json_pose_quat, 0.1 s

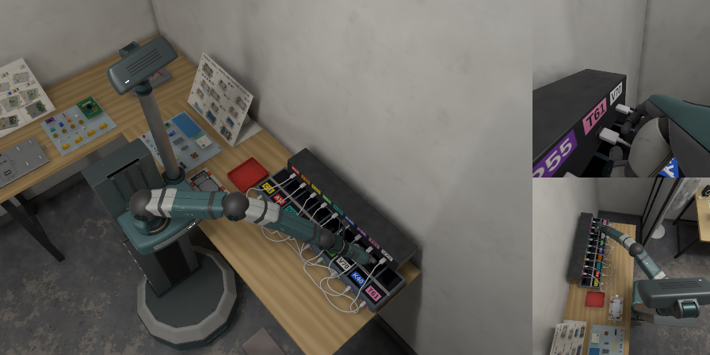R 642 592 112, -3 63 -78, 100 6 1, 13, tips 18 27 107, 17 66 108, 6 43 74. Base. Camera 992 -143 1703, -46 34 -82, 63 78 -3
{"arm": {"position": [0.642, 0.592, 0.112], "rotation": [0.241, -0.647, -0.685, -0.233], "gripper": 0.013, "thumb": [0.018, 0.027, 0.107], "index": [0.017, 0.066, 0.108], "middle": [0.006, 0.043, 0.074]}, "base": [0.000, 0.000, 0.000]}

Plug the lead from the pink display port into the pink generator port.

{"arm": {"rotation": [0.242, -0.646, -0.686, -0.232], "gripper": 0.011, "thumb": [0.018, 0.030, 0.107], "index": [0.018, 0.064, 0.108], "middle": [0.006, 0.043, 0.073]}}
